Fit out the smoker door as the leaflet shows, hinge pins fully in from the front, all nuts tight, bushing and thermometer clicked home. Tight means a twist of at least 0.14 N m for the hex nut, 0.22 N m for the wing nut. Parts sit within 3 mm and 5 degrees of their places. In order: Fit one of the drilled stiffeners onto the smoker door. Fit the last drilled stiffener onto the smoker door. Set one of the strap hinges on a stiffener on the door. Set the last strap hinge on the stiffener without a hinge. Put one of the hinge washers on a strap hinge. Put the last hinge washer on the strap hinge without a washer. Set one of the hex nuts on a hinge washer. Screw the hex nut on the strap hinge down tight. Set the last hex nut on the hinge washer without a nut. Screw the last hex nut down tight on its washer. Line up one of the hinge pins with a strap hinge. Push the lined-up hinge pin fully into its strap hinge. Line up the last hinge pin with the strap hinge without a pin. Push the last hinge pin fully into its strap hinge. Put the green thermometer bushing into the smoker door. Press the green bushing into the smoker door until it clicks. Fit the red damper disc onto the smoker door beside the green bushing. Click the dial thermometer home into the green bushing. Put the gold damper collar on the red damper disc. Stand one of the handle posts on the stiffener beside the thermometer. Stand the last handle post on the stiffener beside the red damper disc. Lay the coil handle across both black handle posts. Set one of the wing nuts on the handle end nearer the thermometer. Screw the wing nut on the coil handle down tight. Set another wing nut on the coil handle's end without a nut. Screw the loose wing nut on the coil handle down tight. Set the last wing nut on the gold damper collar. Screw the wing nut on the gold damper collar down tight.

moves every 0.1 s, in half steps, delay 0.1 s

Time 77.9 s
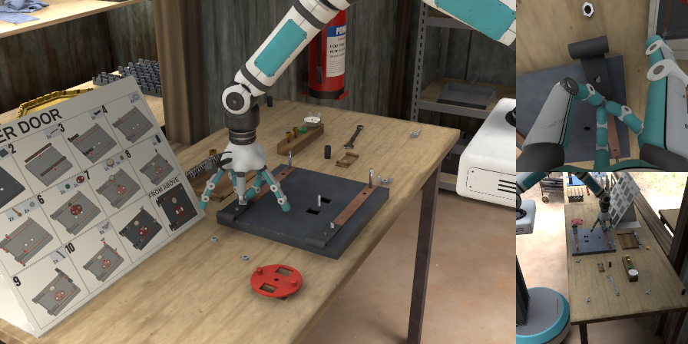C526 R485663550500600500510500599010t500488632i593470643m508511633r492511633l405469642e555529529

R504506500
R504504500
hold
hold
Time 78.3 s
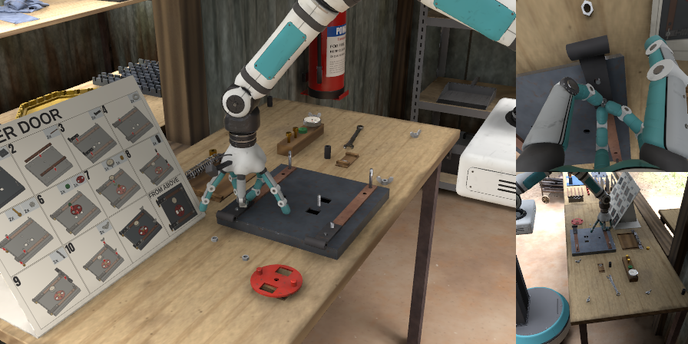C526 R485664550500600500510500599010t500488632i593470643m508511633r492511633l405469642e555530529

hold
R502498502500502500500t500501499m499499499r501498499
Rt500499500m500499500r500499500
Rm500501500r500501500
R504494500t500499500m501501500r499501500
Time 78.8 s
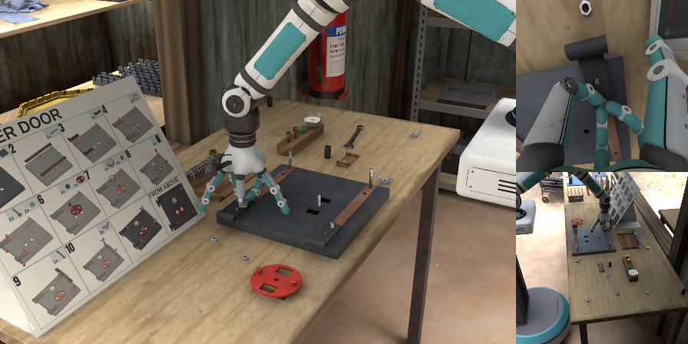C526 R485664550500600500511500599010t500487632i593470643m508511633r492511633l405469642e554530530

R504478500t500498500i505499497m502503500r498503500l496499497
R504456500500496500500t500494500i511497493m504505500r496505500l490497493
R507428507500480500500t500491501i513496492m505507500r495507500l488496492
R518412520500462500500t500489501i511496493m506508500r494509500l488496491
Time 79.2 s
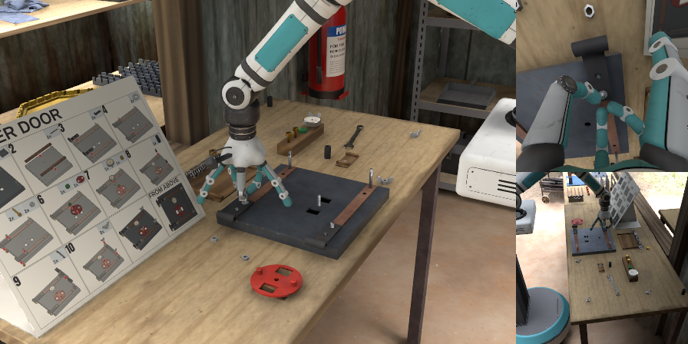C526 R485658550500600500508500600018t500483632i599468639m510514633r490514633l399467639e556527529

R546432552500444500500t500489500i509497493m507509499r493509500l492497493
R571464582500432500500t500489501i506498494m507509501r493510502l495498495
R584488598500430498500t500489506i505499496m507510506r493510507l497499497
R586496602500430498500t500488510m507510510r493510510l498499498
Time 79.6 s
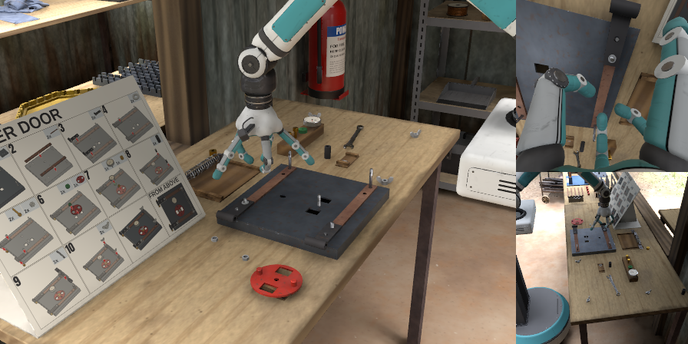C526 R496646563499600500465500594044t500470633i610464632m518524633r482525633l389464631e566517532

R588498600500432500500t500488512i502499498m506508511r493510512
R588498600502432500500t500491508m506507509r495507508l499500499
R588498600502432498500m503504505
R586498600500432498500
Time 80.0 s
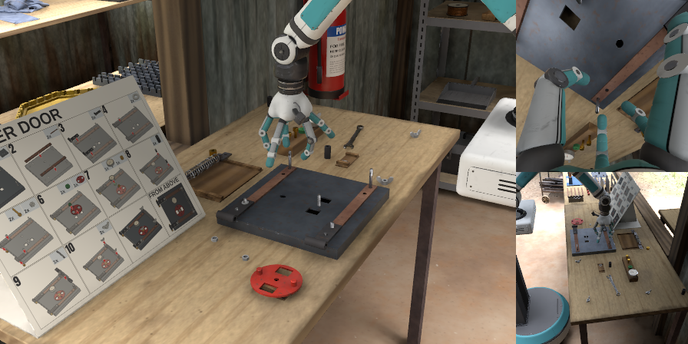C526 R514646585500600500424500565072t500456646i612463629m526535646r474536646l388463629e574513542

R586498600500432498500
R586500598502432500500
R580512593502428500500
R571528582500428498500
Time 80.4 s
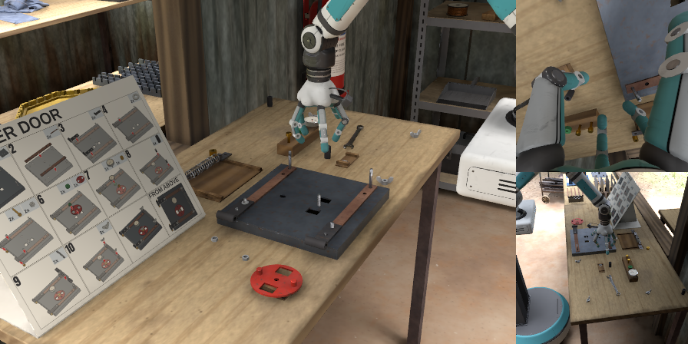C526 R532647607499600500402499519074t500455647i613463629m526536647r474537647l388463629e583513552

R544550550500446498500
R517562517502468500500
R502554500502484500500
R500536498
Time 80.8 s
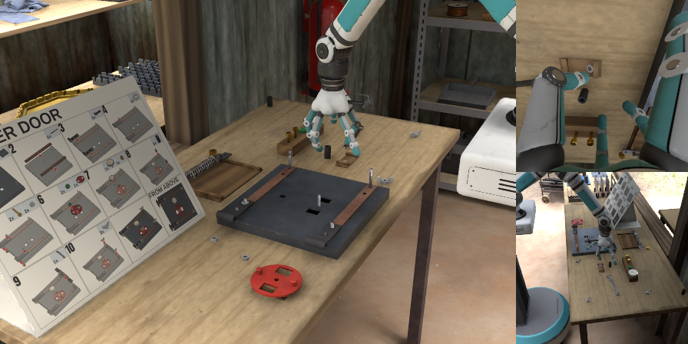C526 R540658616500600500401500484074t500455647i613463629m526536647r474537647l387463629e584519561

R500518498
hold
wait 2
R502498498
hold
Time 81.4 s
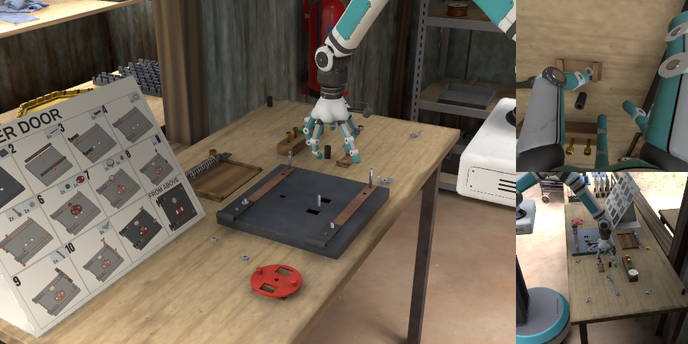C526 R540662616500600500401500483074t500455647i613463629m526536647r474537647l387463629e583522563

R502498496
hold
R500498498
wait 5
R500510500
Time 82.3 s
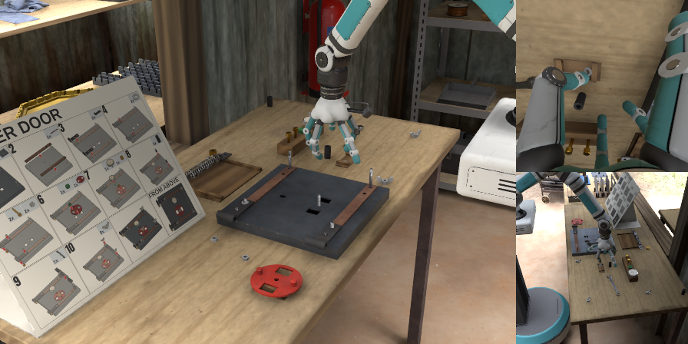C526 R540661616500600500401500483074t500455647i613463629m526536647r474537647l387463629e583522563

R500522502
R500526502
R500520500
R502514498
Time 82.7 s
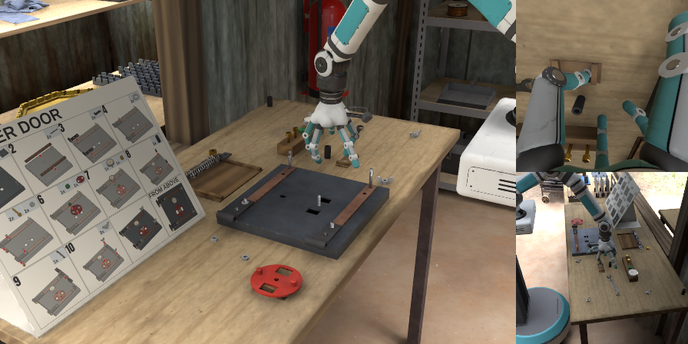C526 R539665616500600500401500483074t500455647i613463629m526536647r474537647l387463629e581525565

R502510500
R502506500
R502504500
R504504500
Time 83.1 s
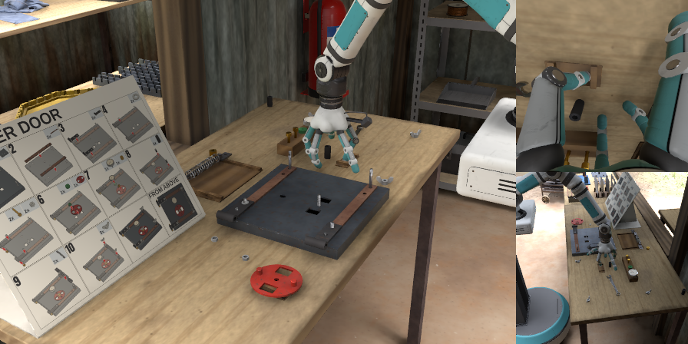C526 R540668616500600500401500483074t500455647i613463629m526536647r474537647l387463629e581527566

R504504502
R504502502
R504500502
R506500504
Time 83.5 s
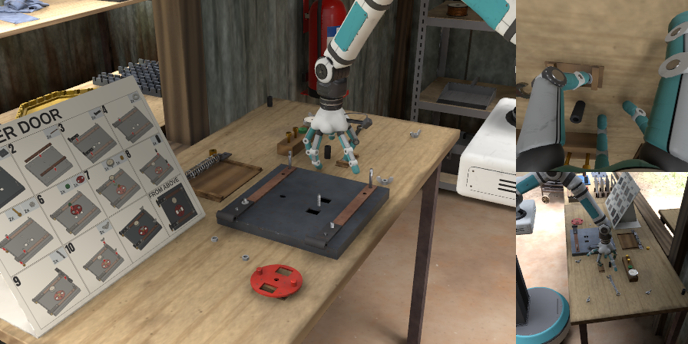C526 R540669617500600500401500483074t500455646i613463629m526536647r474537647l387463629e581528566

R505500506
R507500507
R507498507
R506494504
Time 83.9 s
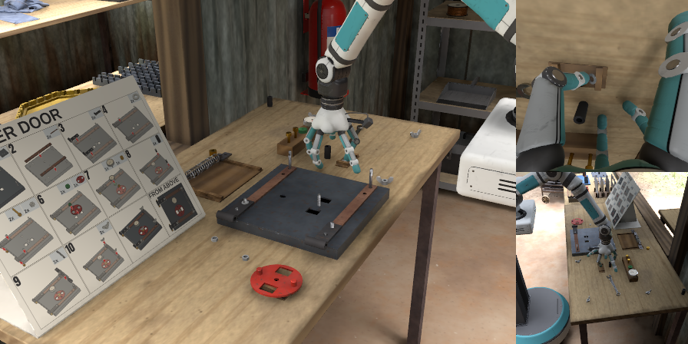C526 R541669618500600500401500483073t500456646i613463629m526536647r474537647l387463629e581528567

R504490502
R502482500
R502474498
R500464498
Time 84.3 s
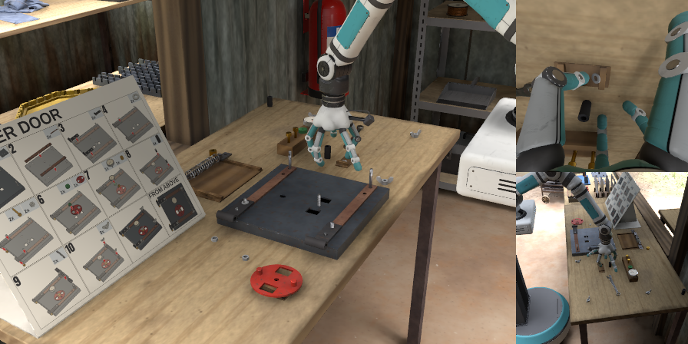C526 R541668619500600500401500483074t500455646i613463629m526536647r474537647l387463629e582527567

R500462498
R502474498
R502490500
hold
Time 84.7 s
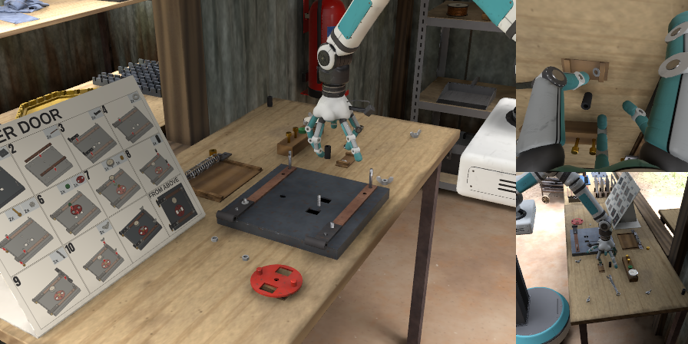C526 R541661619500600500401500483074t500455646i613463629m526536647r474537647l387463629e584523564

hold
hold
hold
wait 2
R491506485
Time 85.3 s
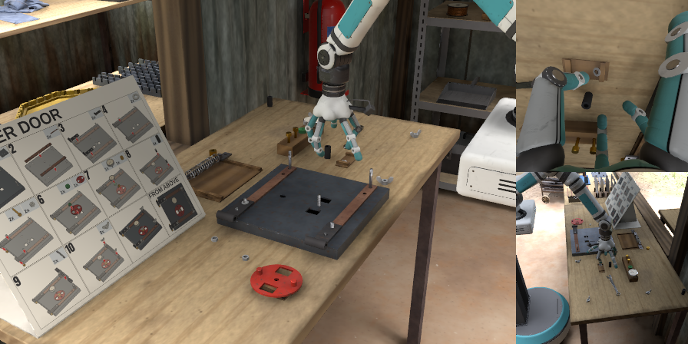C526 R541661619500600500401500483074t500455646i613463629m526536647r474537647l387463629e584523564

R480514470
R479518466
R482518470
R491518483
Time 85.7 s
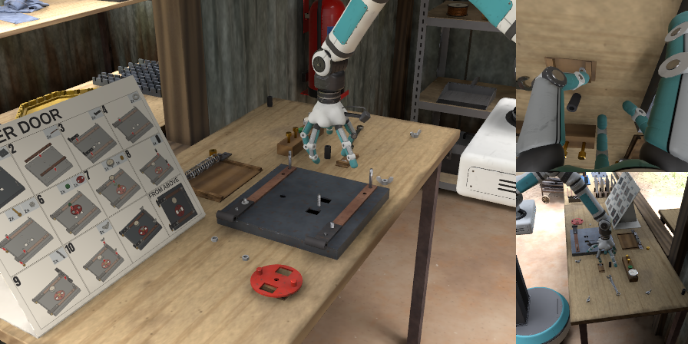C526 R537664613500600500401500483074t500455646i613463629m526536647r474537647l387463629e581524563

R499516494
R502508502
R506502504
R507500507
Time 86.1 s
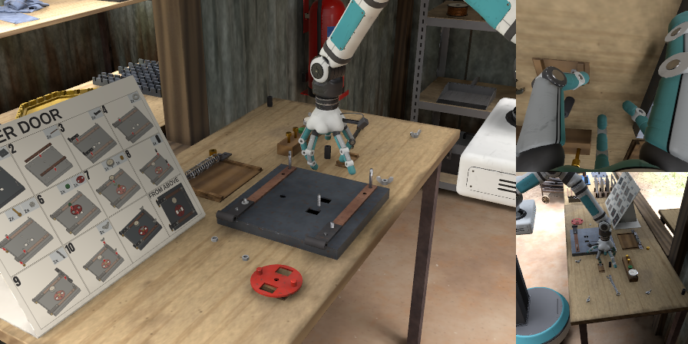C526 R537667613500600500401500483074t500455646i613463629m526536647r474537647l387463629e579526563

R507500507
R505500506
R505500506
R507500507
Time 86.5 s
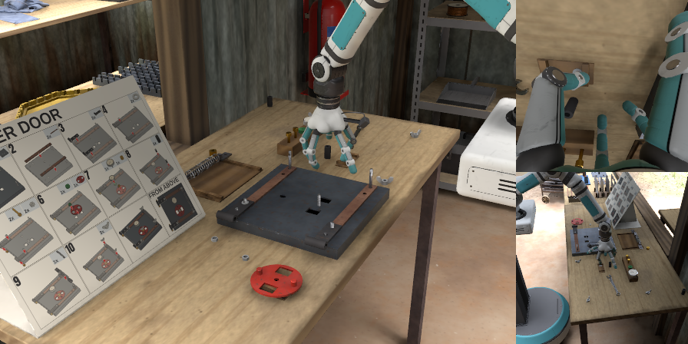C526 R538667614500600500401500483073t500456646i613463629m526536647r474537647l387463629e580526564

R507500507
R505502506t500498501
R504504504
R504504504
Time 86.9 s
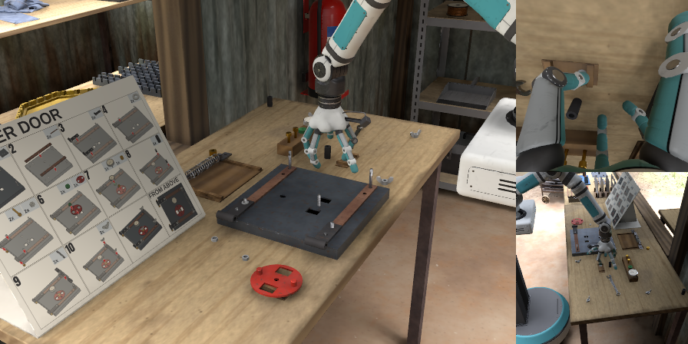C526 R539668615500600500401500483074t500455647i613463629m526536647r474537647l387463629e580526565

R504502502
R504504502t500501500
hold
R504502502
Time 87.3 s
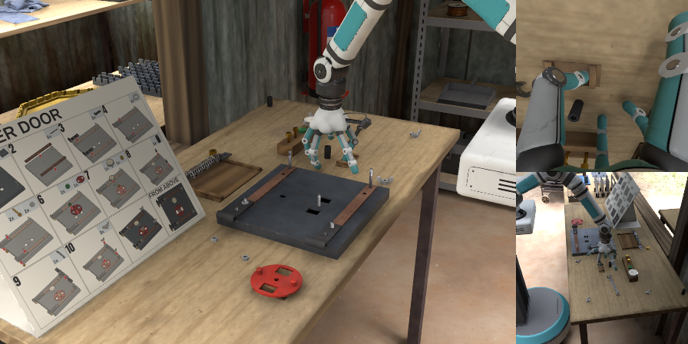C526 R539669616500600500401500483074t500455647i613463629m526536647r474537647l387463629e580527566

R504502502
R506502504
R505502506t500499500
R507502507
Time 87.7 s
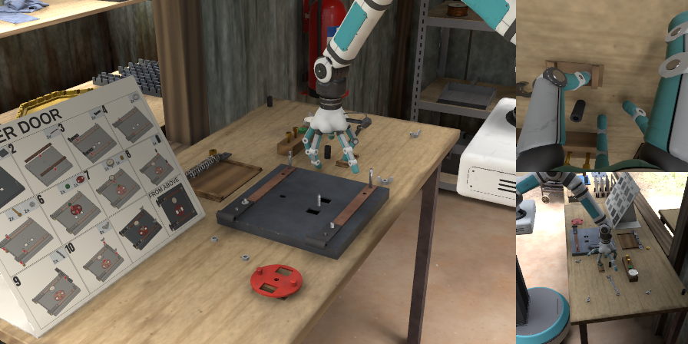C526 R540669617500600500401500483073t500456647i613463629m526536647r474537647l387463629e580528566

R507502507
R506498503
R504492500
R502482500
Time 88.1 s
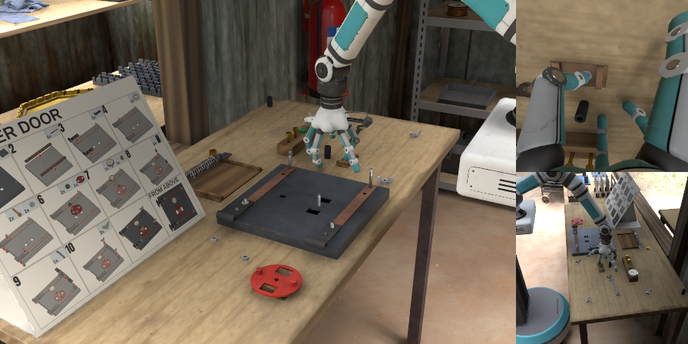C526 R540669618500600500401500483074t500455647i613463629m526536647r474537647l387463629e581528567

R502472500
R502466498
R502462498
R502474498
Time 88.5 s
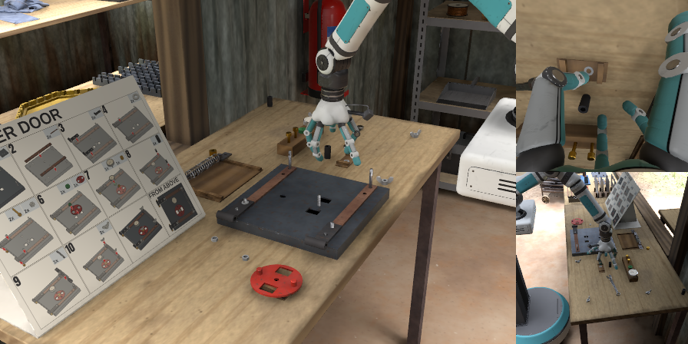C526 R541663618500600500401500483074t500455647i613463629m526536647r474537647l387463629e582525565

hold
hold
hold
hold
hold
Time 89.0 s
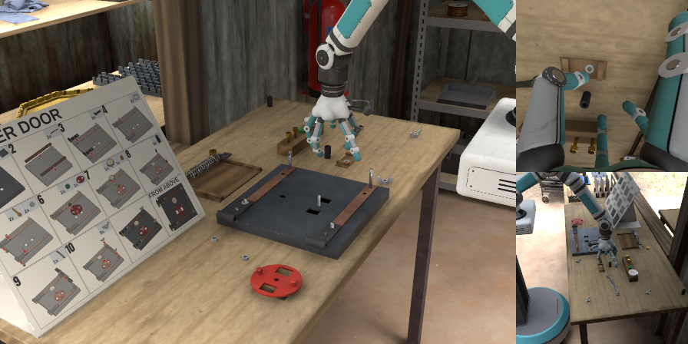C526 R541661618500600500401500483074t500455647i613463629m526536647r474537647l387463629e583523564

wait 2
R514484501500532500500t500504497m498497496r502497497
R530474505500566500500t500507493m496494492r504494493
R543480508500582500500t500510489m494492488r506492489
R547496508500586500500t500510489m494492490r506492489
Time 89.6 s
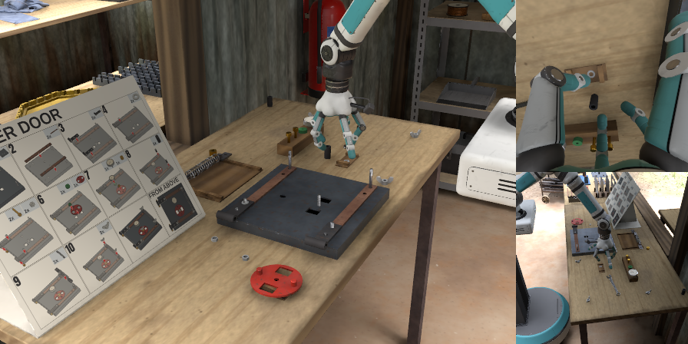C526 R545658619500600500401500515063t500460642i613463629m523531641r477532642l387463629e585520563

R540514505500586500500t500511492m494492493r506492492
R526524504500578500500t500508496m494491497r506491496
R514532501500548500500r505493499
R504530498t500503500
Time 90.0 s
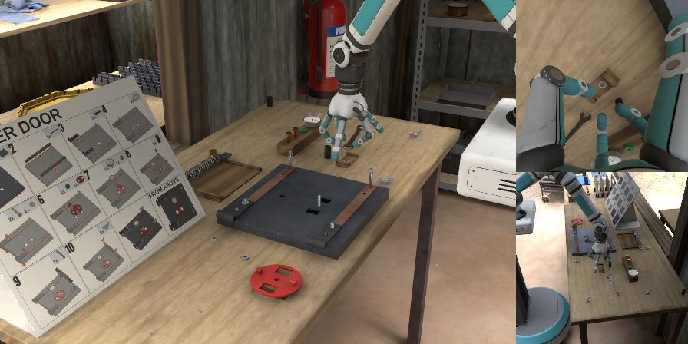C526 R552661621500600500426500568038t500473632i613463629m516522633r484522633l387463629e589520565

R500518498t500503500
Rt500504500
Rt500494502i499501501m498498499r502498499l501500501
Rt500501500i500500501m499500500r500499500l499500500
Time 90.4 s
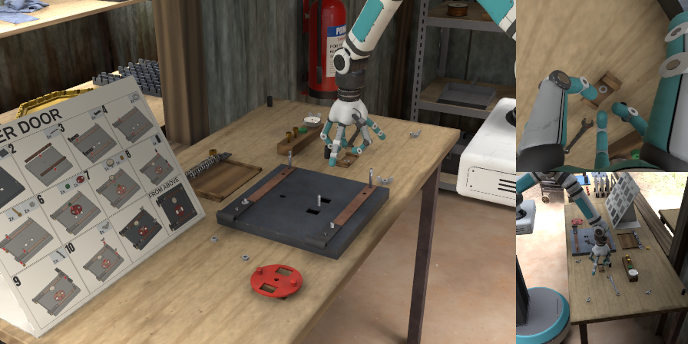C526 R552665621500600500428500569031t500476633i613463629m514519633r486519633l387463629e588523567

hold
hold
hold
Rt500501500r500501500
hold
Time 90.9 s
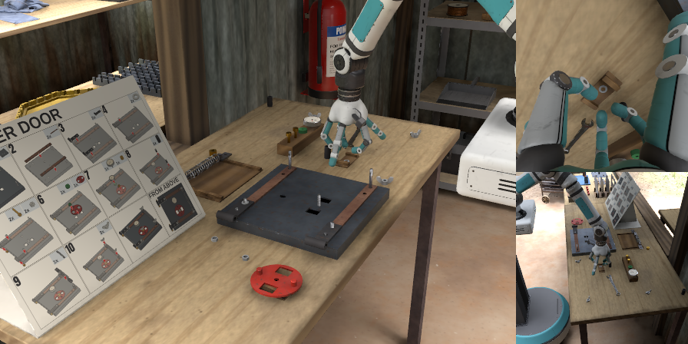C526 R552665621500600500428500569030t500477633i613463629m513518632r486519633l387463629e588523567

hold
Rt500503500m498497500r502497500
R502498498500502500500t500501500m500499500r500499500
Rt500503498i498501501m499498498r502498498l502500502
R502500498500500500500t500501500i500500499m499499500r501499500l501500500
R502514500500496500500t500501500i501500499m500500501
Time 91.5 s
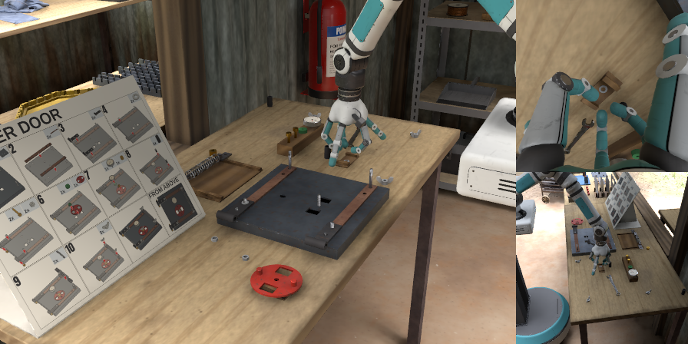C526 R552665620500600500428500570025t500479632i611464630m512517632r488517632l387463629e588523567

R502528500t500502499i500500501m499498499r501498499l501500501
R502530500t500506497i498501502m497495497r503495497l502501502
R502524498502498502500t500502500i500500501m499498500r501498500l497499497
R502516498t500501500m499499500r501499500
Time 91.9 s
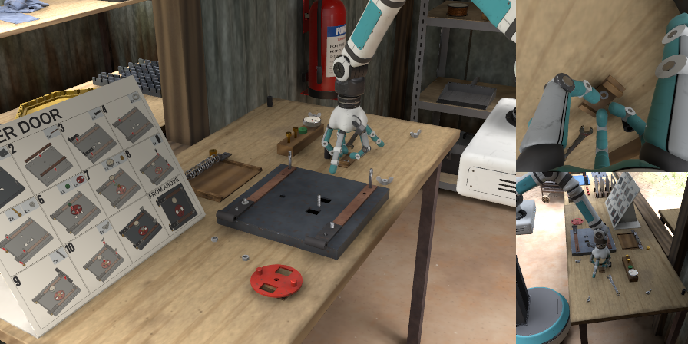C526 R552671621500600500427500568018t500483630i611464631m510514631r490514631l390464632e586526569

R502512498500500500500t500498502i502499498m501501502r499501502
Rr500501501
hold
Rt500500501
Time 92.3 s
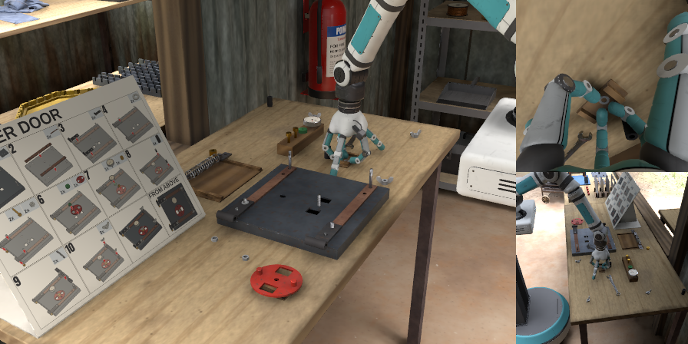C526 R552673621500600500427500568020t500482632i612463629m511514632r490515632l388463629e586528570

hold
Rt500501500m499499500r501499500
Rt500505500m497496500r503496500
hold
Rt500505500m497496500r503496500
Rt500505500m497496500r503496500
Rt500505500m497496500r503496500
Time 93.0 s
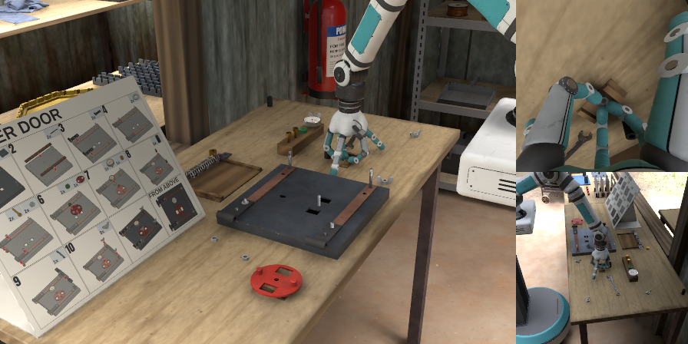C526 R552673621500600500427500568011t500487633i613463629m508511633r492511633l388463629e586528570

Rt500501499m499499499r500499499
Rt500503496i497501503m498498496r501497496l503501502
Rt500504496i494502505m497497496r502497496l506502505
Rl506502505
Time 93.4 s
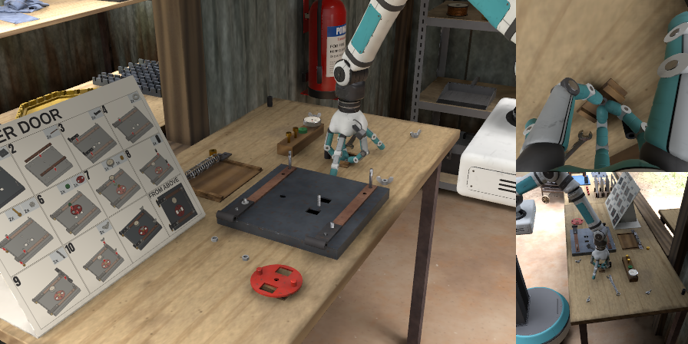C526 R552673621500600500427500568009t500487633i612463629m508510633r493510633l388464630e586528570

Rt500504497i494502505m498497498l506502505
Ri494502505l506502505
Ri494502505l506502504
R500496498i494502504l506502504
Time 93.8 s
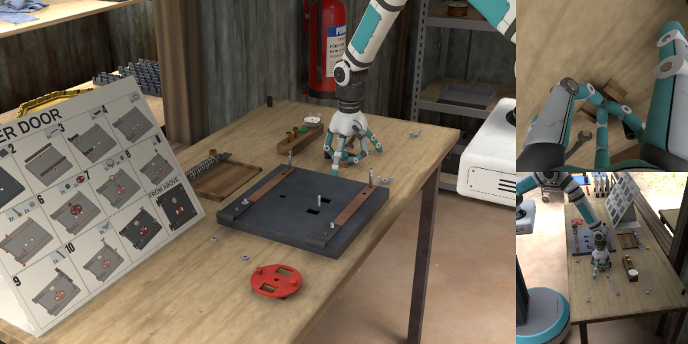C526 R552673621500600500427500568010t500487633i605466635m508510633r493511633l395466636e586528570

R500486498i494502504l506502504
R502474498i494502504l506502504
R502460500i494502503l505502503
R502444500l504501503
